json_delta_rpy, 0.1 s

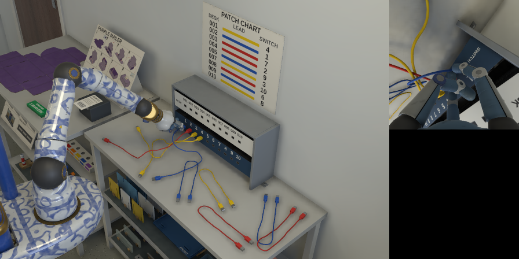R 658 185 89, 69 9 -72, 71 11 69, 14, tips 0 28 100, 6 0 144, -10 0 146. Base. Camera -157 -1238 1291, 43 68 -59, 85 -53 0

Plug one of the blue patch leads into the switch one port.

{"arm": {"position": {"x": 2.7, "y": -0.1, "z": 0.5}, "rotation": {"roll": 0.2, "pitch": -1.3, "yaw": -0.2}, "grip": 0.08, "thumb": {"thumb_x": 0.0, "thumb_y": 0.0, "thumb_z": 1.0}, "index": {"index_x": 5.7, "index_y": 2.3, "index_z": 4.7}}}
